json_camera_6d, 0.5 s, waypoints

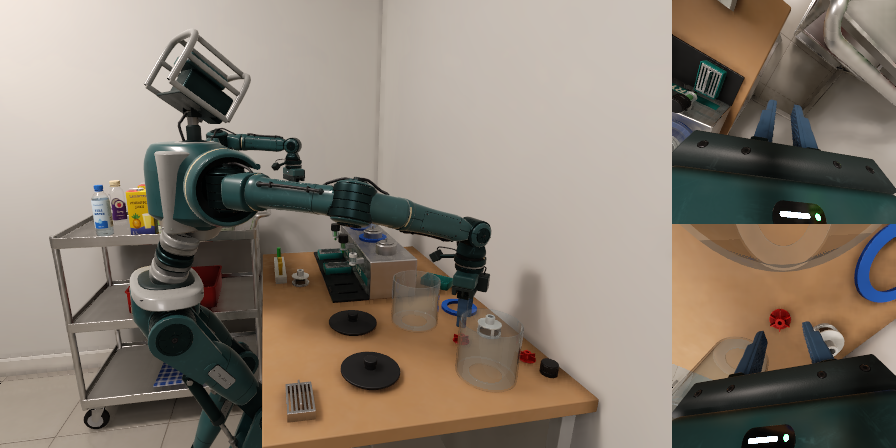R 305 220 918, -1 97 25, 49 -21 84, 50. L -171 -107 1575, -1 97 24, -50 -21 84, 22. Base. Camera 504, 0 -97 -25
{"right": {"position": [0.305, 0.220, 0.918], "rotation": [-0.870, -0.131, 0.476, 0.493, -0.211, 0.844], "gripper": 0.050}, "left": {"position": [-0.171, -0.107, 1.575], "rotation": [-0.866, 0.118, -0.486, -0.500, -0.214, 0.839], "gripper": 0.022}, "base": [0.000, 0.000, 0.000]}

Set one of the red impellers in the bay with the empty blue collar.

{"right": {"position": [0.300, 0.265, 0.924], "rotation": [-0.872, -0.126, 0.473, 0.489, -0.214, 0.845], "gripper": 0.050}, "left": {"position": [-0.171, -0.107, 1.575], "rotation": [-0.866, 0.117, -0.486, -0.500, -0.214, 0.839], "gripper": 0.022}, "base": [0.000, 0.000, 0.000]}
